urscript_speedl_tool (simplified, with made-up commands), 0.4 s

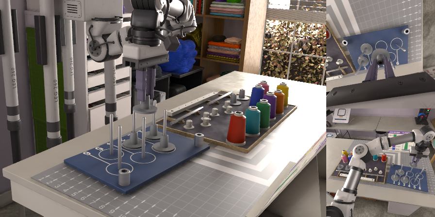R -31 260 860, 0 100 0, -59 0 -81, 18. Base. Camera 436, 1 32 95, 100 -4 0

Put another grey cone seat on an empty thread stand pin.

speedl(in_tool([0.000, 0.008, 0.007, 0.00, 0.00, 0.00]), a=5)
rq_move(255)
set_base([0.000, 0.000, 0.000])
